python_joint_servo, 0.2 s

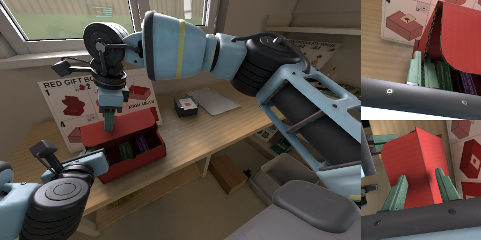R joints 143 13 -92 80 -72 73 -27, 572 43 214, 14 35 -93, 99 4 16, 47. L joints 148 26 -125 132 -155 88 123, 554 122 131, 93 4 -38, 4 -100 -1, 2. Torso joints 289. Base. Head -25 39. Camera 227 -36 440, 70 -33 -63, -42 -91 0
right.servo_j([2.497, 0.234, -1.606, 1.392, -1.255, 1.276, -0.473])
right.gripper.move(0.047)
left.servo_j([2.582, 0.457, -2.187, 2.305, -2.703, 1.531, 2.142])
left.gripper.move(0.002)
torso.move(0.289)
base.move(0.000, 0.000, 0.000)
head.move(-0.437, 0.682)

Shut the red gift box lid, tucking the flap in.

right.servo_j([2.495, 0.235, -1.610, 1.394, -1.263, 1.271, -0.471])
left.servo_j([2.579, 0.459, -2.191, 2.313, -2.728, 1.537, 2.153])
left.gripper.move(0.000)
